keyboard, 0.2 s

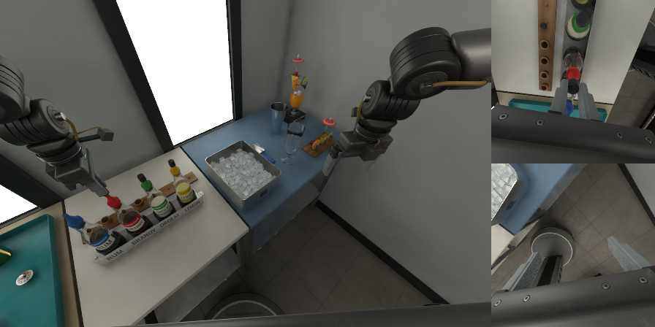R 288 387 336, 0 100 0, 99 0 15, 110. L -387 396 274, 0 100 0, 57 0 -82, 18. Base. Camera 668, 0 74 68, 100 0 0

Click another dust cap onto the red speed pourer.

L> f10 s1 x18
